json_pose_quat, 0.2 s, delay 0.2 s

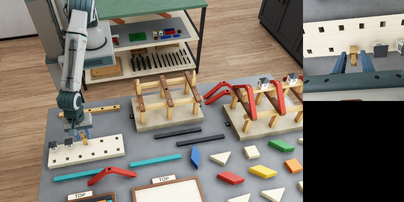R -18 -596 928, 0 0 -100, -100 0 0, 32. Base. Camera 169 -1289 1816, 11 68 -73, 98 -20 -4
{"arm": {"position": [-0.018, -0.596, 0.928], "rotation": [0.000, 0.706, -0.709, 0.001], "gripper": 0.032}, "base": [0.000, 0.000, 0.000]}

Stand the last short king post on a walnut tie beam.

{"arm": {"position": [-0.018, -0.595, 0.897], "rotation": [0.001, 0.706, -0.709, 0.002]}}
